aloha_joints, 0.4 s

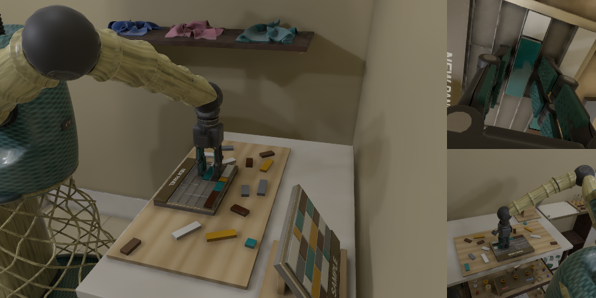R joints 120 26 53 112 -71 -61 -8, 658 -31 49, -1 0 -100, 99 -17 -1, 36. Torso joints 587. Base. Camera 835 -987 617, -12 88 -46, 99 13 -2
[2.091, 0.457, 0.929, 1.958, -1.231, -1.066, -0.144, 0.32, 0.587, 0.000, 0.000, 0.000]

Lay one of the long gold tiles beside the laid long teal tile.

[2.105, 0.458, 0.936, 1.956, -1.214, -1.077, -0.152, 0.32, 0.587, 0.000, 0.000, 0.000]
